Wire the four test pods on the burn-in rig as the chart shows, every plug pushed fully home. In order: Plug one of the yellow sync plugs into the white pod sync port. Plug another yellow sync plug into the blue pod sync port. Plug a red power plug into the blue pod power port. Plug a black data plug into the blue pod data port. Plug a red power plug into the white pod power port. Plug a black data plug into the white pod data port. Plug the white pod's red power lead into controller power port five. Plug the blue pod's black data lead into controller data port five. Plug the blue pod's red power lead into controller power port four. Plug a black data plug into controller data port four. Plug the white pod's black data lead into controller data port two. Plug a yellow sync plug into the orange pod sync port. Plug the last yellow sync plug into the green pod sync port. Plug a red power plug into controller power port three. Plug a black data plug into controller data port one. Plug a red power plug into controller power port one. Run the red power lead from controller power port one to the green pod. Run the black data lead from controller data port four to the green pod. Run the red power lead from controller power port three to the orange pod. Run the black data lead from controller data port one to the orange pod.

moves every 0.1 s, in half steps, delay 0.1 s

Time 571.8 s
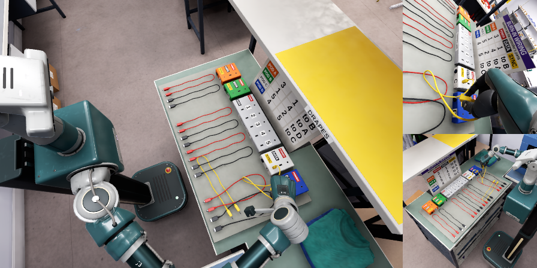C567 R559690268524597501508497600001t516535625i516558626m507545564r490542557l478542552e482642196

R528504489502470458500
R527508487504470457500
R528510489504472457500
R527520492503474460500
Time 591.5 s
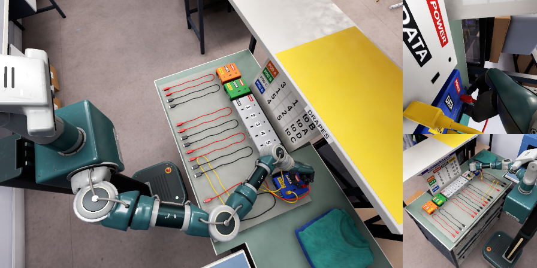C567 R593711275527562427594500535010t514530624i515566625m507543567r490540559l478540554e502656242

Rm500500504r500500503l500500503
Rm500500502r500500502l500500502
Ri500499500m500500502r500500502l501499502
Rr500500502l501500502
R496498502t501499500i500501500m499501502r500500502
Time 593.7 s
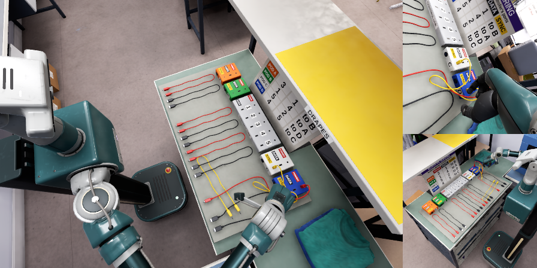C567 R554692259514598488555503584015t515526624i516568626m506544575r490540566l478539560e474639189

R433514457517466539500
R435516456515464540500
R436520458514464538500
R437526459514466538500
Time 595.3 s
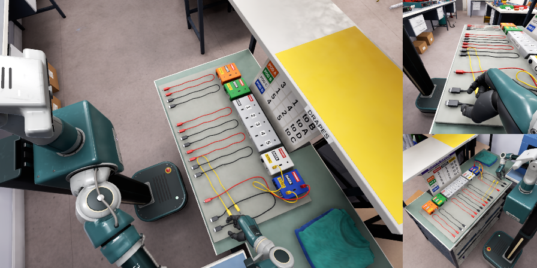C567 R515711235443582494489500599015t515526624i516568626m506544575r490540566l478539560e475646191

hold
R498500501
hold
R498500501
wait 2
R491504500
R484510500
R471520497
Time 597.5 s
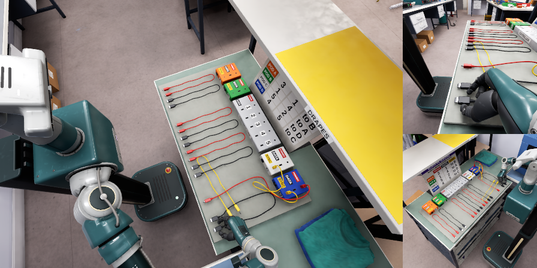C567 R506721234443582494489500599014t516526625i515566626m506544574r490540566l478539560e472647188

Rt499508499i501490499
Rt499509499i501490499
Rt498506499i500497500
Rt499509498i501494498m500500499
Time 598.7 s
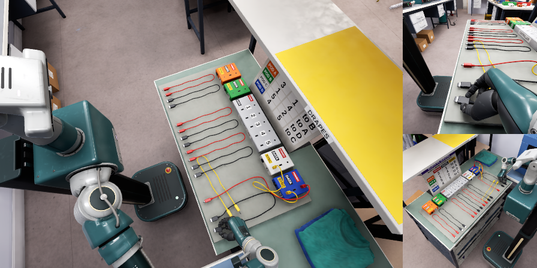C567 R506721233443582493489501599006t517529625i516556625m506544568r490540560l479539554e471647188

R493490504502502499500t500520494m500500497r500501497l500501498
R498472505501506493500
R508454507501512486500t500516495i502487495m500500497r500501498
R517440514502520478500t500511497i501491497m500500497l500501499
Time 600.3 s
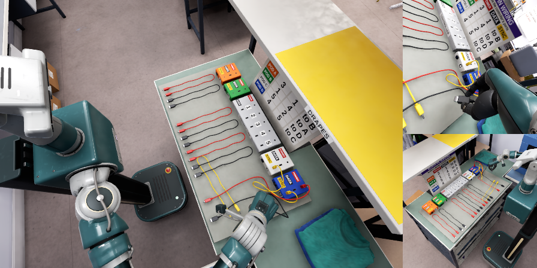C567 R543691256519598490557497582005t516531625i517558626m506545563r490543556l478542551e463634181

R584498559473536467500e587548568
R589502559471538468500e593552586
R589506559470538471500e593552604
R589508559469538472500
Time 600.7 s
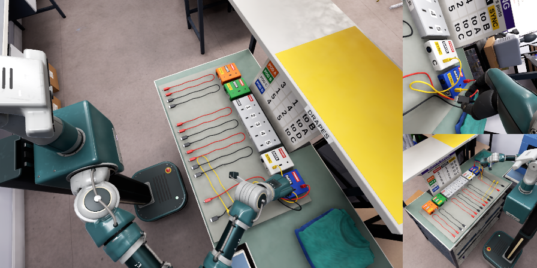C567 R562691267534588466575496566005t516531625i517558626m506545563r490543556l478542551e480644194

R585510556469538472500
R577518545470536473500
R566528530471532477500t502517495
R548542508474526482500
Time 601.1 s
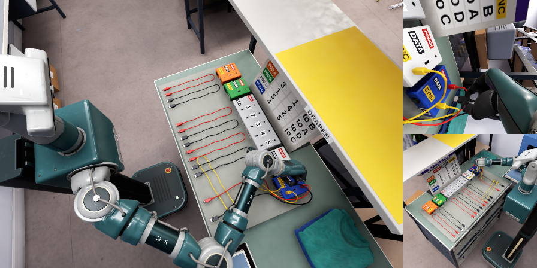C567 R579693276537571440588493547005t516531625i517558626m506545563r490543556l478542551e496653219

R530550493478522485500
R515550482484516491500
R507542483490510494500e500516521
R502528487t502515496i501486495e501506511
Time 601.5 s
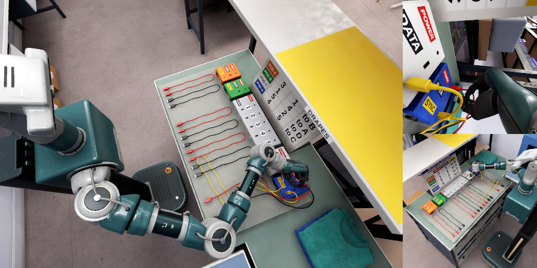C567 R585702274534560427593491535005t517531625i517558626m506545563r490543556l478542551e499659233

R502514495t502510497i500490497
Rt501508498i500492498m500500501l501500501
Rr500499501
Ri501491497
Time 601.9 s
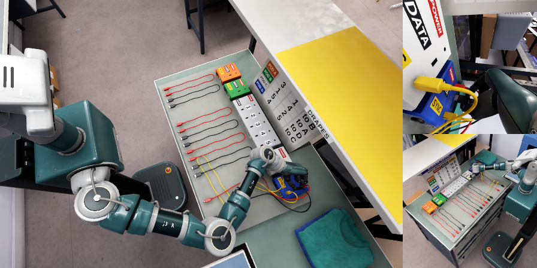C567 R586705273534558426593490535006t518531625i516558626m506545563r490543556l478542551e499660234

Rt499508498m500500501
R496500500497500499500
R495502498496496500500
R495506498491490500500
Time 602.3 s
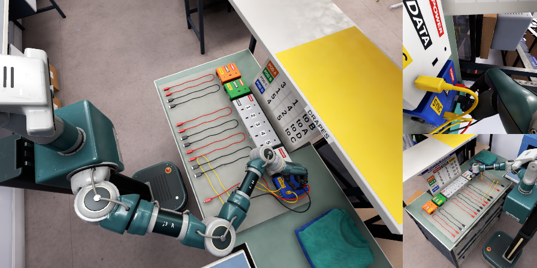C567 R586705273534557426593490535006t518531625i516558626m506545564r490542557l478542551e499660234

R495506498488484502500
R493510499488484502500
R493510499491490500500t498510497i502491497
R496510500496496500500
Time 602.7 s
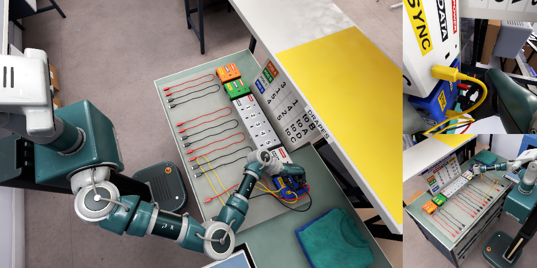C567 R585707272541552425589495545006t518531625i516558626m506545564r490542557l478542551e498660231

R498506501
R498504501
hold
hold
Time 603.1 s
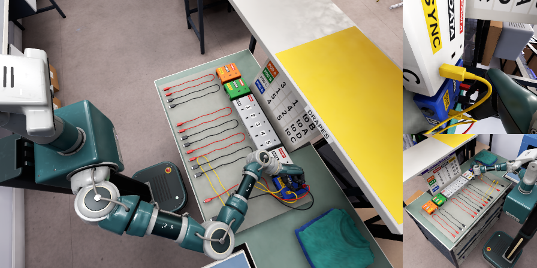C567 R585708272541552425589495546005t516531625i516559626m506545564r490542557l478542551e498660231

hold
R497498499
R497496499501502497500t500511497i501488496
R496494500506506490500t500512497i501487496m500500499
R496496502508510486500t500509498i501490497
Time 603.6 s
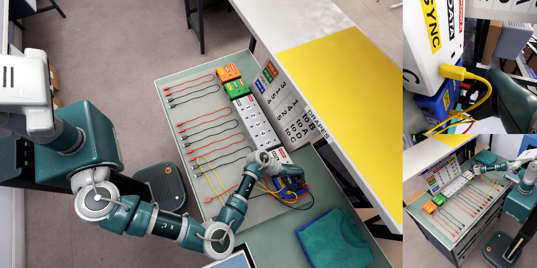C567 R585708272541552425589494545005t516531625i516559626m506545564r490542557l478542551e498660231

R496500502507510487500
R498502501504506491500m500500501
R498504501
R498506501501502497500t501511497i502489496
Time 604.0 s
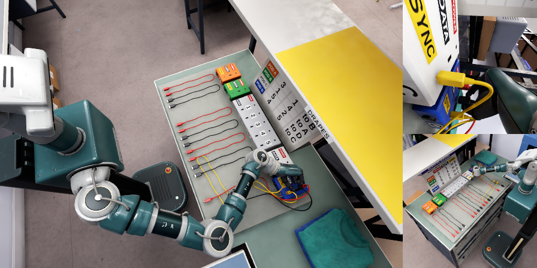C567 R585708272541552425591485539006t515531625i516558626m506545564r490542557l478542551e498662232

Rt501513497i502487496m500500499
R496504502t502514496i503486495r500501499
Rt503516495i503484494
Rt503517495i503482494
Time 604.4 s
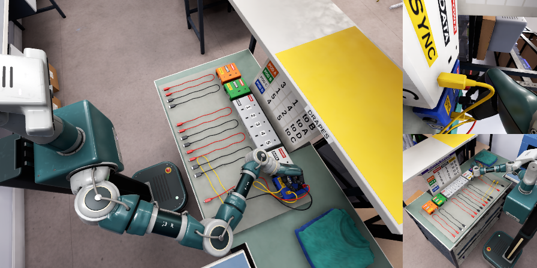C567 R585708272541552425591484538005t514531625i516558626m506545563r490543556l478542551e498663233

Rt502518494i502482493
Rl500500499
R497500499t503518494
R497498499503500501500
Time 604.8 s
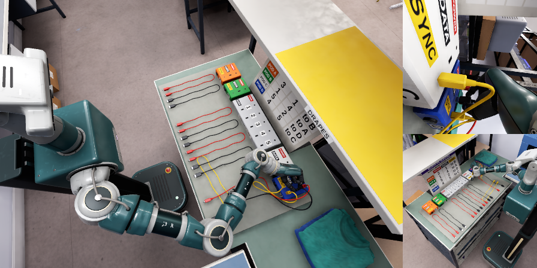C567 R585708272541552425591484538004t513532624i516558626m506544563r490543556l478542551e498663233

R496496502510504501500
R496496502514506501500
R496500502513506502500t502513496i502486495
R498504501t502509498i502490497
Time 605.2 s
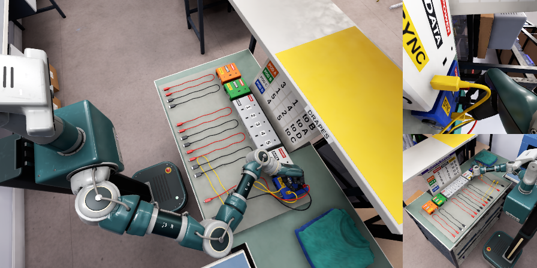C567 R585708272538558428592482535005t514531625i516558626m506544563r490543556l478542550e497663232

R498506501503502501500t502510498l500500501
R498506501t502512497i502488496
R498504501t503514496i502486495
Rt504515496i503484495l501500500
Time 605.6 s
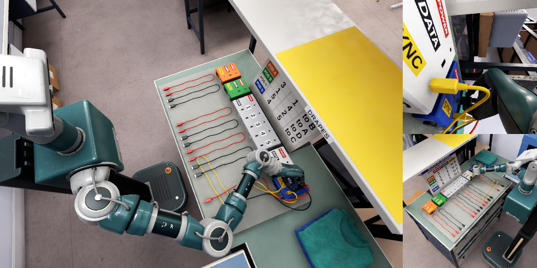C567 R585709273537559429593482533005t512532625i516558626m506545563r490543556l478542551e497663233

R497504499t504516495i503483494
Rt505518495i503481493
hold
hold
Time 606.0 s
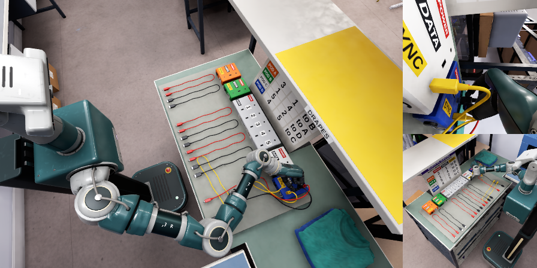C567 R585709273537559429593482533004t512532624i517558626m506544563r490543556l478542551e497663233

R497500499501500502500
R497498499504500503500
R499496498511502503500
R499496498519504506500
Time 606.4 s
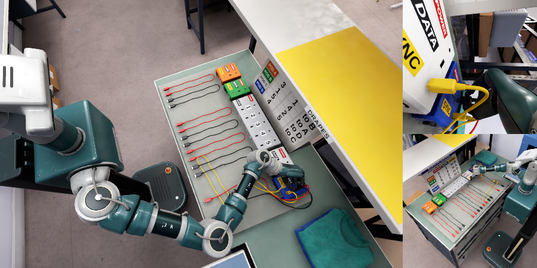C567 R585709273536561430593482533004t512532625i518558626m506544563r490543556l478542551e497663232

R497500499519502506500
R497504499511502503500
R497508499505500502500
hold
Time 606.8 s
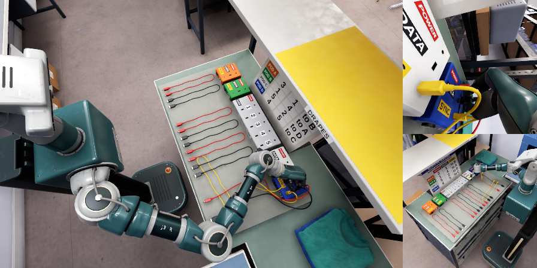C567 R585709273533569436594482529004t512532625i518558626m506545563r490543556l478542551e497663230

R499508498
hold
hold
hold
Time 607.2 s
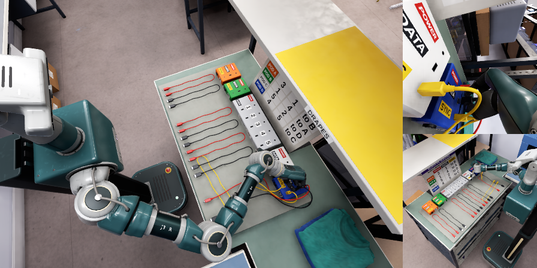C567 R585709273533570437594481529003t511533624i518558626m506544563r490543556l478542551e497663230

R497502499
R497496499501502502500e504492500
R498492496508504502500
R500488496515506503500
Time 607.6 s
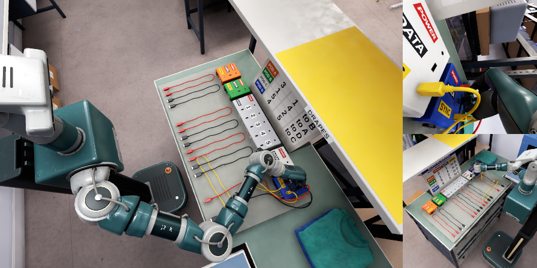C567 R585709273532571437594482528004t511532624i518558626m506545563r490543556l478542551e497662230

R499488498518506504500t505516496i501483494
R497490499518506504500t504511497i500488496m500501499
R497494499513504502500t503510498i499490497m500501500
Rm500500501r500499501
